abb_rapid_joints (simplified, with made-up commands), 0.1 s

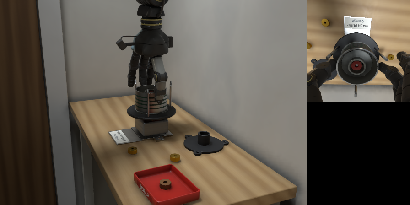R joints 14 24 9 116 -2 40 -79, 628 -56 139, 1 3 -100, 26 96 4, 93, tips 0 -62 176, 30 95 176, 0 55 178, -30 94 177. Torso joints 517. Camera 51 -839 409, 57 76 -31, 80 -60 0
MoveAbsJ [14.1,23.6,8.9,116.3,-2.3,39.9,-79.1], v10, fine, tool0;
g_MoveTo 93.5;
Set_thumb [0.0,-61.9,175.9];
Set_index [30.3,95.0,176.4];
Set_middle [0.0,54.8,178.2];
Set_ring [-30.3,94.3,176.6];
Set_torso [517.4];

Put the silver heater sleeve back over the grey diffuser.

MoveAbsJ [14.3,22.7,9.0,116.1,-2.2,41.0,-79.2], v40, fine, tool0;
g_MoveTo 94.7;
Set_thumb [0.0,-62.4,175.9];
Set_index [30.3,95.6,175.8];
Set_middle [0.0,55.0,178.2];
Set_ring [-30.3,94.2,176.7];
